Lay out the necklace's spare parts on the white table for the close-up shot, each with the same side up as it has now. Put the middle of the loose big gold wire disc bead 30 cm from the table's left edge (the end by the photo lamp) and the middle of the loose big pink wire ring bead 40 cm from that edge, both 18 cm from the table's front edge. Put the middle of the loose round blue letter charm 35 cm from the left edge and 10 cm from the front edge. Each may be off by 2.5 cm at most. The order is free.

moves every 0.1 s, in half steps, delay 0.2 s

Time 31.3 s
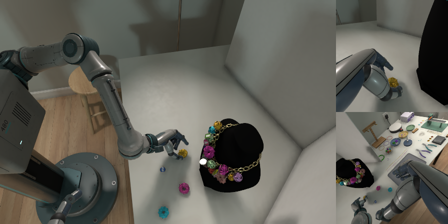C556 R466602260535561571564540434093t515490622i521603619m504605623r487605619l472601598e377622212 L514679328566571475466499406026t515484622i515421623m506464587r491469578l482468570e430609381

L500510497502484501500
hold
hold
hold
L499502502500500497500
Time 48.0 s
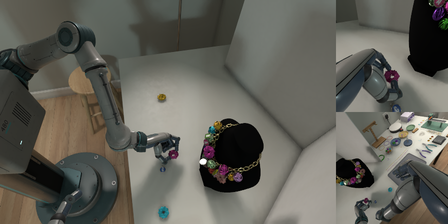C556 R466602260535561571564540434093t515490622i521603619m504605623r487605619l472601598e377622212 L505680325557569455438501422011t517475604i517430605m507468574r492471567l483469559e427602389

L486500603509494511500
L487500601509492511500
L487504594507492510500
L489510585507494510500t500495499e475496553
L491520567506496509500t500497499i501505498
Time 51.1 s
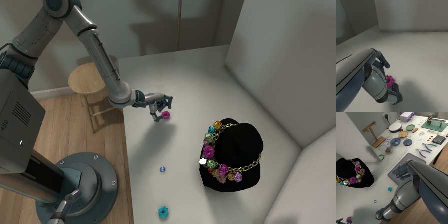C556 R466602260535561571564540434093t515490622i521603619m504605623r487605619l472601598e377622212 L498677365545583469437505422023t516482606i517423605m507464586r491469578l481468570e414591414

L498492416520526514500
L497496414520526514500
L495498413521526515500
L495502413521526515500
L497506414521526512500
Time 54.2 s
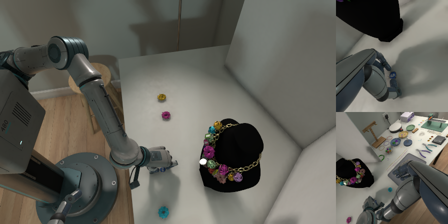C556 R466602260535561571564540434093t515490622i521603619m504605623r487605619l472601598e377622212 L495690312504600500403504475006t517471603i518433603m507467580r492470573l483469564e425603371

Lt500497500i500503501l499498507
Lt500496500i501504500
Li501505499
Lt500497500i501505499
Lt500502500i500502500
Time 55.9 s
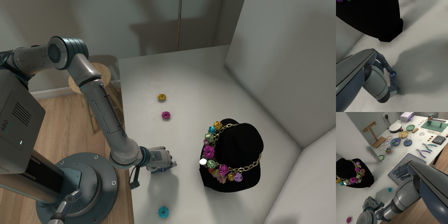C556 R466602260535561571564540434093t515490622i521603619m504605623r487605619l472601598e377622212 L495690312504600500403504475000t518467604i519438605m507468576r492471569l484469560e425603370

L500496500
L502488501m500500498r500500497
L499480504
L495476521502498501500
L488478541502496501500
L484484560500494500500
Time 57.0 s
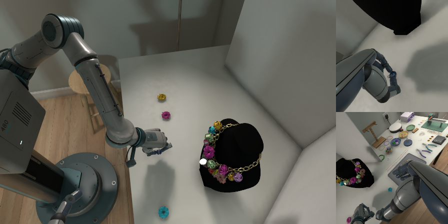C556 R466602260535561571564540434093t515490622i521603619m504605623r487605619l472601598e377622212 L490684330504600501405504470000t518467604i518438605m507468573r492471567l483469558e421593384

L475498595502492501500
L475498595500492500500
L473500594500492500500
L474502592502492501500
L477504584502492501500
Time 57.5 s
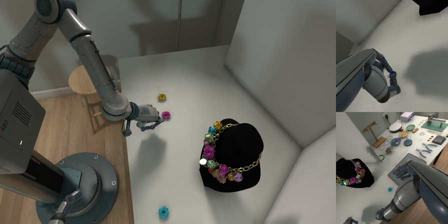C556 R466602260535561571564540434093t515490622i521603619m504605623r487605619l472601598e377622212 L483683356504600501407504463000t518467604i518438605m507468573r492471567l483469558e414586403

L478508573502494501500
L482514556502496501500
L489520539502496501500
L496522519
L500520507
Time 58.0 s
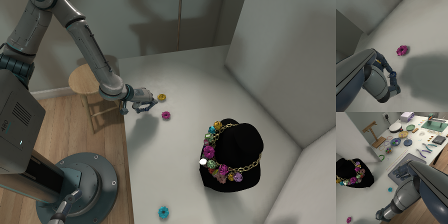C556 R466602260535561571564540434093t515490622i521603619m504605623r487605619l472601598e377622212 L476685378503600502409504458000t518467604i518438605m507468573r492471567l483469558e405584417

L499514502
L500506500
hold
hold
L500500500t500498499i501504498
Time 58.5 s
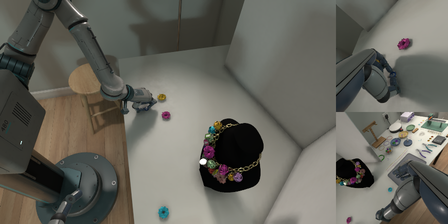C556 R466602260535561571564540434093t515490622i521603619m504605623r487605619l472601598e377622212 L476690380503600502410503457000t518467604i518438605m507468573r492471567l483469558e407586417

Lt500499500i500501500r500500499
Lt500501500i500499500r500500501l500500501
Lt500504500i499496500r499500500l500500499
Lt500506500i499493500m500500501r500500501l500500501
Lt499513503i498483500m500499507r500500503l500499504
Lt498512503i498486500m500498509r500498505l500500505
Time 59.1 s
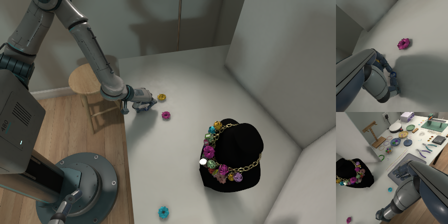C556 R466602260535561571564540434093t515490622i521603619m504605623r487605619l472601598e377622212 L476690380503600502410503457001t518468604i518437605m507468573r492471567l483469559e407586417

Lt499509502m499497509r499498506l500500507
Lt498504500m499497507r499498505l500499507
Lt499503500m499498505
Lr500499503l500498505
Lm500500502r500500502l500499502
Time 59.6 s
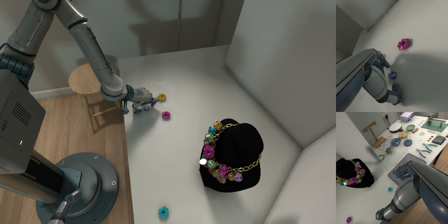C556 R466602260535561571564540434093t515490622i521603619m504605623r487605619l472601598e377622212 L476690380503600502410503457024t516482607i516421605m506465583r491469574l483469565e407586417

L500498500m500500501l500499502
L500490500498500499500t501501500l500500502
L500476500493496495500t501500500
L498460503482488487500
L498450506469482478500t500499500
L501444506461478475500
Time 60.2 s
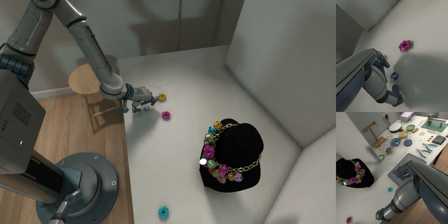C556 R466602260535561571564540434093t515490622i521603619m504605623r487605619l472601598e377622212 L476687380504600500410504456027t516484607i516421605m506464586r491469578l482468570e405585419

L502446504461478475500
L505446503462476473500
L508448503462476473500
L510450503462478473500
L512456504467480477500
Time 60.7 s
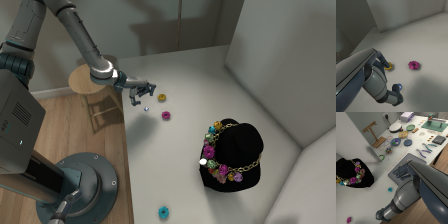C556 R466602260535561571564540434093t515490622i521603619m504605623r487605619l472601598e377622212 L477672381530591471422505437026t516483607i516421605m506464586r491469578l482468570e391588435

L509466501474486482500
L507476500482490487500
L504488501492494494500
L501498498
hold
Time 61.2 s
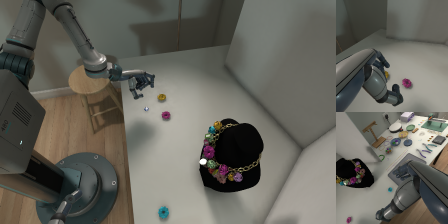C556 R466602260535561571564540434093t515490622i521603619m504605623r487605619l472601598e377622212 L480660381552572455434500425026t516483607i516421605m506464586r491469578l482468570e385595443

hold
hold
hold
hold
hold
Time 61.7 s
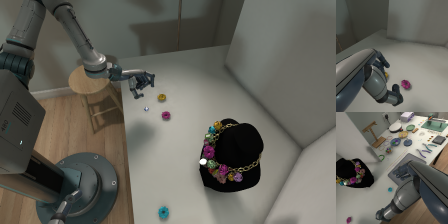C556 R466602260535561571564540434093t515490622i521603619m504605623r487605619l472601598e377622212 L480660381553572454435500424026t516483607i516421605m506464586r491469578l482468570e385595443

hold
hold
hold
hold
hold
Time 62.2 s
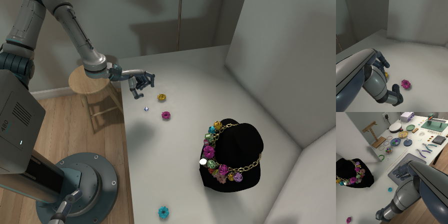C556 R466602260535561571564540434093t515490622i521603619m504605623r487605619l472601598e377622212 L480660381553572454435500424026t516483607i516421605m506464586r491469578l482468570e385595443

done
